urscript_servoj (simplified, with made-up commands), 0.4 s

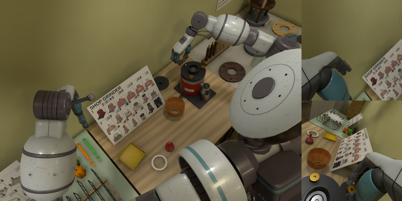R joints 95 43 -62 93 101 -77 -46, 730 -123 247, 0 0 -100, -1 100 0, 14, tips 21 38 153, 33 72 155, 9 72 154. L joints 33 83 33 124 86 -95 30, 518 480 509, 0 0 -100, -100 0 0, 119, tips 21 14 152, 30 -130 154, 6 -130 154. Torso joints 448. Base. Camera -4 361 1208, 51 -18 -85, -45 -89 -9
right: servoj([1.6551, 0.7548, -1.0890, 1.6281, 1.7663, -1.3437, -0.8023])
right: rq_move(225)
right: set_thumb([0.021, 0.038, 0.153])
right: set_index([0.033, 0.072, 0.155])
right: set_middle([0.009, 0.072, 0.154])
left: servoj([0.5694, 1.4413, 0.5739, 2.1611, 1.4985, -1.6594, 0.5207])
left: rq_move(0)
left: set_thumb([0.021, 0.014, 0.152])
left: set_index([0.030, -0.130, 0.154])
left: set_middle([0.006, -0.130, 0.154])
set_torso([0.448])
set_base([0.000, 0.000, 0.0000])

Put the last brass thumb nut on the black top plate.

right: servoj([1.6305, 0.8064, -1.0799, 1.6332, 1.7819, -1.3500, -0.8507])
right: rq_move(255)
right: set_thumb([0.023, 0.056, 0.148])
right: set_index([0.032, 0.063, 0.152])
right: set_middle([0.009, 0.065, 0.150])
left: servoj([0.5681, 1.4416, 0.5726, 2.1603, 1.4975, -1.6591, 0.5196])
set_base([0.000, 0.000, 0.0003])
